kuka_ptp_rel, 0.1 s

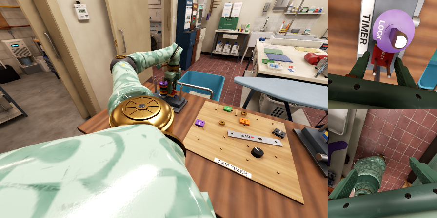R joints 115 60 -95 114 -118 116 -164, 444 -281 175, 0 0 -100, 0 -100 0, 110. L joints 98 110 -88 76 -126 111 72, 223 733 107, -1 1 -100, 62 78 0, 52. Torso joints 289. Base. Head 83 38. Camera 96 86 476, 9 78 -62, 99 -12 0

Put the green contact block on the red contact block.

L: PTP_REL {A1 -3.38, A2 -0.12, A3 6.16, A4 -0.36, A5 -2.29, A6 4.68, A7 -2.60}
